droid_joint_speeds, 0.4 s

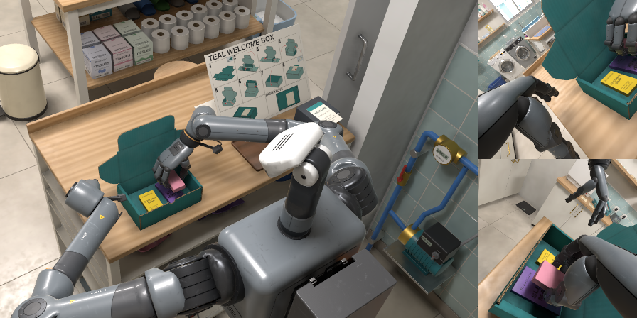R joints 56 45 -59 94 94 -58 -41, 567 -31 86, 0 2 -100, 2 100 2, 36, tips 17 18 124, 26 69 125, 6 70 124, -15 70 121. L joints 31 77 -48 122 48 -47 47, 559 222 123, 1 -9 -100, -96 28 -3, 96, tips 17 13 122, 29 -106 124, 6 -107 125, -18 -107 121. Torso joints 746. Base. Camera -357 536 1357, 51 -45 -73, -57 -81 10

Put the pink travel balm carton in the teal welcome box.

[-0.10, -0.12, -0.06, -0.17, -0.07, 0.10, -0.14, 0.78, 0.000, 0.000, 0.000, 0.000, 0.000, 0.000, 0.000, 0.000, 0.000, 0.000, 0.000, 0.000, 0.00, 0.01, 0.00, 0.00, 0.00, 0.00, 0.00, 0.00, 0.000, 0.000, 0.000, 0.000, 0.000, 0.000, 0.000, 0.000, 0.000, 0.000, 0.000, 0.000, 0.000, 0.000, 0.000, 0.000]
